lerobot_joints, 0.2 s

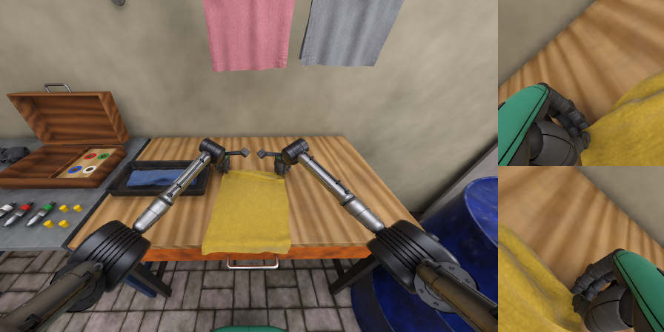R joints 53 18 -42 70 21 -67 33, 657 -129 815, -1 -1 -100, 100 0 -1, 0, tips 17 49 120, 22 60 125, 4 58 124, -12 55 122, -28 57 109. L joints 52 10 -37 66 14 -66 31, 668 97 815, 1 0 -100, -100 0 -1, 0, tips 16 -46 121, 20 -59 126, 4 -55 123, -12 -53 122, -27 -55 109. Torso joints 250. Base. Head 0 34. Camera 139 -1 1311, 75 0 -66, 0 -100 0
{"right_j1.pos": 52.6, "right_j2.pos": 17.9, "right_j3.pos": -42.3, "right_j4.pos": 70.4, "right_j5.pos": 21.0, "right_j6.pos": -67.1, "right_j7.pos": 32.8, "right_grip.pos": 0, "right_thumb_x.pos": 16.6, "right_thumb_y.pos": 49.5, "right_thumb_z.pos": 119.6, "right_index_x.pos": 22.2, "right_index_y.pos": 59.7, "right_index_z.pos": 125.3, "right_middle_x.pos": 4.2, "right_middle_y.pos": 57.5, "right_middle_z.pos": 123.8, "right_ring_x.pos": -12.4, "right_ring_y.pos": 55.3, "right_ring_z.pos": 121.5, "right_little_x.pos": -27.7, "right_little_y.pos": 57.2, "right_little_z.pos": 109.3, "left_j1.pos": 51.8, "left_j2.pos": 10.1, "left_j3.pos": -37.0, "left_j4.pos": 65.7, "left_j5.pos": 13.8, "left_j6.pos": -66.1, "left_j7.pos": 31.0, "left_grip.pos": 0, "left_thumb_x.pos": 15.6, "left_thumb_y.pos": -46.3, "left_thumb_z.pos": 120.7, "left_index_x.pos": 19.8, "left_index_y.pos": -58.6, "left_index_z.pos": 125.6, "left_middle_x.pos": 4.1, "left_middle_y.pos": -55.0, "left_middle_z.pos": 123.2, "left_ring_x.pos": -12.4, "left_ring_y.pos": -52.9, "left_ring_z.pos": 122.0, "left_little_x.pos": -27.3, "left_little_y.pos": -55.0, "left_little_z.pos": 109.1, "t1.pos": 250.3, "forward.pos": 0.0, "left.pos": 0.0, "turn_left.pos": 0.0, "pan.pos": -0.1, "tilt.pos": 34.5}

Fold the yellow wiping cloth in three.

{"right_j1.pos": 52.7, "right_j2.pos": 17.6, "right_j3.pos": -42.5, "right_j4.pos": 69.8, "right_j5.pos": 21.1, "right_j6.pos": -67.0, "right_j7.pos": 32.6, "right_grip.pos": 0, "right_thumb_x.pos": 18.9, "right_thumb_y.pos": 68.6, "right_thumb_z.pos": 109.2, "right_index_x.pos": 20.3, "right_index_y.pos": 41.4, "right_index_z.pos": 118.2, "right_middle_x.pos": 4.2, "right_middle_y.pos": 51.5, "right_middle_z.pos": 121.8, "right_ring_x.pos": -12.4, "right_ring_y.pos": 54.0, "right_ring_z.pos": 121.5, "right_little_x.pos": -27.7, "right_little_y.pos": 55.8, "right_little_z.pos": 109.3, "left_j1.pos": 51.9, "left_j2.pos": 10.0, "left_j3.pos": -37.1, "left_j4.pos": 64.9, "left_j5.pos": 14.0, "left_j6.pos": -65.9, "left_j7.pos": 30.8, "left_grip.pos": 0, "left_thumb_x.pos": 19.1, "left_thumb_y.pos": -68.4, "left_thumb_z.pos": 108.7, "left_index_x.pos": 19.8, "left_index_y.pos": -38.7, "left_index_z.pos": 117.4, "left_middle_x.pos": 4.7, "left_middle_y.pos": -50.7, "left_middle_z.pos": 121.0, "left_ring_x.pos": -12.5, "left_ring_y.pos": -52.8, "left_ring_z.pos": 122.0, "left_little_x.pos": -27.3, "left_little_y.pos": -54.3, "left_little_z.pos": 109.1, "t1.pos": 250.0, "forward.pos": 0.1, "left.pos": 0.0, "turn_left.pos": 0.0, "pan.pos": -0.1, "tilt.pos": 34.4}
